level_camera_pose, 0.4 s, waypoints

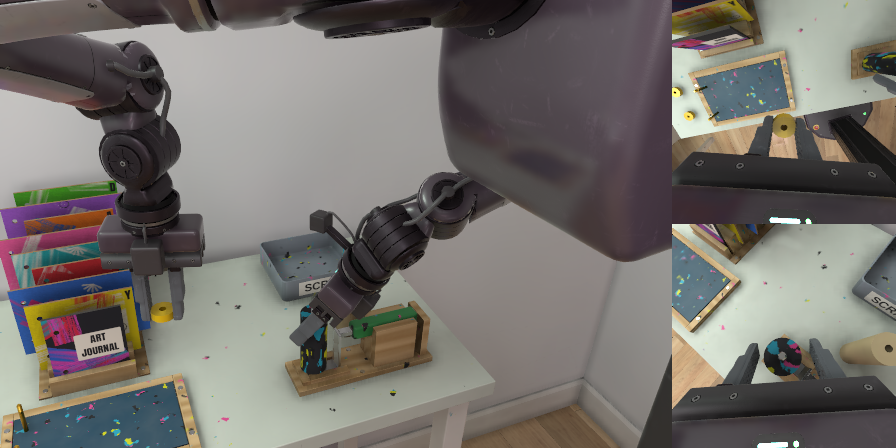R -22 555 712, -52 83 22, 40 0 92, 64. L -201 457 606, 0 100 0, 100 0 9, 27. Base. Camera 1458, 1 48 88, 100 -3 0
R495639428448583522540500592064 L450614402500600500600500509027 B500500500

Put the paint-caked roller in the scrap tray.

R495640428448583522540500592064 L450614402500600500600500509000
